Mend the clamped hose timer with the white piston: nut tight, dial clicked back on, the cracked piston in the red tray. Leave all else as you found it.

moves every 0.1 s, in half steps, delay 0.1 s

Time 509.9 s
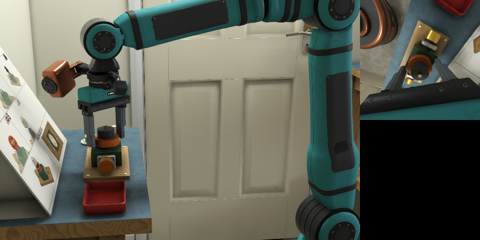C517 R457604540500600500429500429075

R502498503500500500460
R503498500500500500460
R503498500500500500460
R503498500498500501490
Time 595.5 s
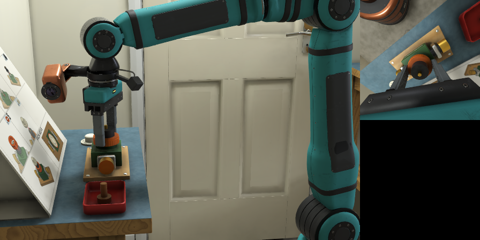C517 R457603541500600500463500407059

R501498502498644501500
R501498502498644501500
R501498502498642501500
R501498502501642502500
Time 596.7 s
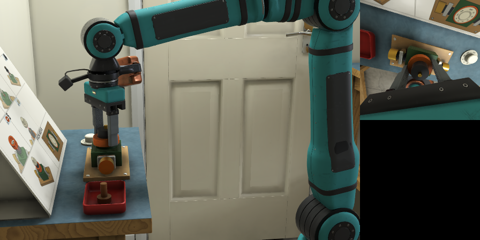C517 R457604541500600499445501584059

hold
hold
R503498500502500499510
hold
hold
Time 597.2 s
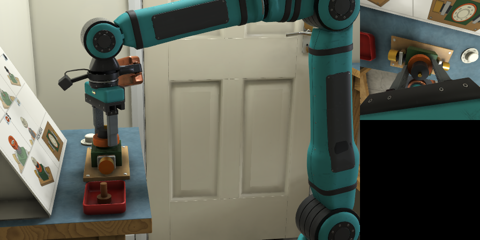C517 R457604541500600499447501585059

hold
hold
R502498503
R502498503501482502500
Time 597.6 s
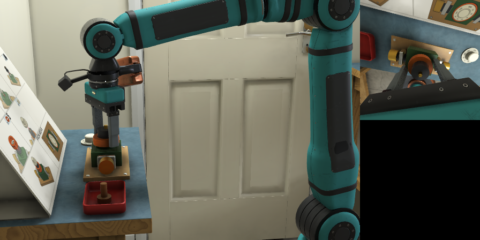C517 R457604541501600500447500585069

R502498503498442501500
R501496502498400501500
R501496502500372500500
R501498502501360502500
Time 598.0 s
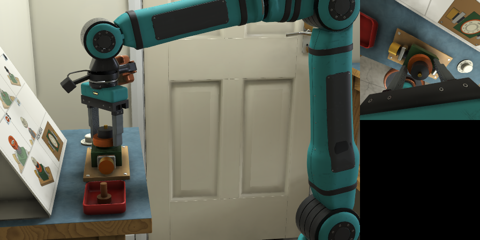C517 R457604541500600499421501562069

R503498500501358502500
R503498500500358503500
R503496500498358501500
R503496500498356501500
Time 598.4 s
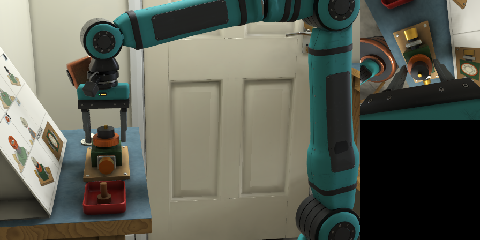C517 R457604541500600500401500486069

R501498502500356500500
R501498502501356502500
R501498502498358501500
R504496502498358501500
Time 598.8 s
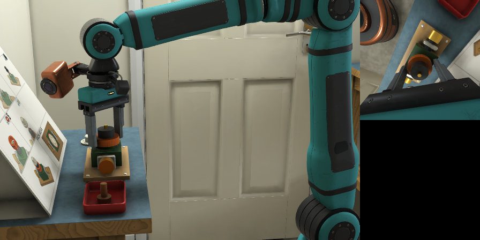C517 R457604541500600500442501418069

R502496503498358501500
R502498503498356501500
R501498502500356500500
R503498500500356500500
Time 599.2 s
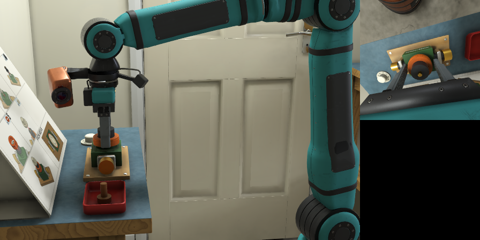C517 R457604541500600500519500402069

R503498500500358500500
R503496500500358500500
R501496502500358500500
R501498502500356500500
